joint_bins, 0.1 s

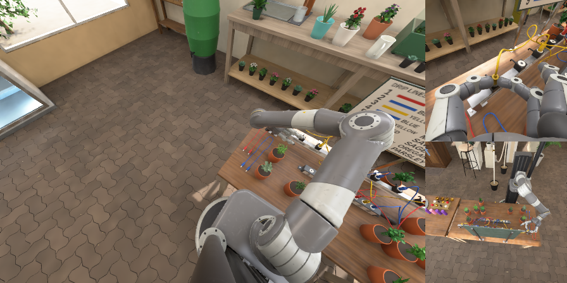R joints 11 68 53 105 100 -115 87, 680 98 130, 61 -60 -51, -68 -73 4, 6, tips 0 -17 158, 30 94 176, 0 12 161, -30 95 176. Torso joints 746. Base. Head 35 61. Camera -6 195 858, 40 28 -87, 57 -82 0

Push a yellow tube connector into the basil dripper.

128 128 128 128 128 128 128 13 128 126 128 128 128 128 128 130 128 128 128 128 128 128 128 128 128 128
